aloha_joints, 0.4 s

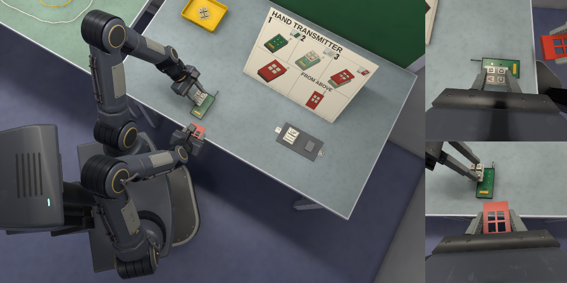R joints -87 60 -35 121 142 20 55, 313 188 69, 38 50 -78, 80 -61 -1, 56. L joints 51 20 6 124 42 31 48, 358 337 58, 41 -42 -81, -72 -70 0, 41. Torso joints 502. Base. Camera 308 -131 1348, 5 21 -98, 98 -21 0
[0.896, 0.350, 0.098, 2.162, 0.731, 0.533, 0.840, 0.37, -1.513, 1.053, -0.604, 2.103, 2.474, 0.344, 0.961, 0.51, 0.502, 0.000, 0.000, 0.000]

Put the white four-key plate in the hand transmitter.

[0.876, 0.375, 0.114, 2.165, 0.754, 0.494, 0.842, 0.01, -1.513, 1.053, -0.603, 2.103, 2.473, 0.344, 0.961, 0.42, 0.502, 0.000, 0.000, 0.000]
